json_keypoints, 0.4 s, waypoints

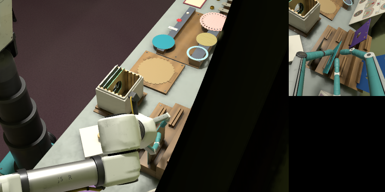R 546 -5 159, 5 66 -75, 100 -8 0, 20, tips 0 -18 199, 14 8 199, -13 8 199. Base. Camera 742 -569 978, -26 61 -75, 91 41 1
{"arm": {"points": [539.5, -84.4, 249.0, 525.9, -3.7, 158.9, 566.2, -6.9, 159.1], "thumb": [0.0, -17.8, 199.0], "index": [14.4, 8.1, 198.8], "middle": [-13.4, 7.8, 199.2]}, "base": [0.0, 0.0, 0.000]}

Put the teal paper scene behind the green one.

{"arm": {"points": [538.8, -84.1, 232.2, 530.6, -3.9, 142.1, 560.3, -6.2, 142.2], "thumb": [0.0, -12.0, 199.5], "index": [8.7, 5.0, 199.1], "middle": [-9.3, 5.2, 199.8]}, "base": [0.0, -0.2, 0.000]}
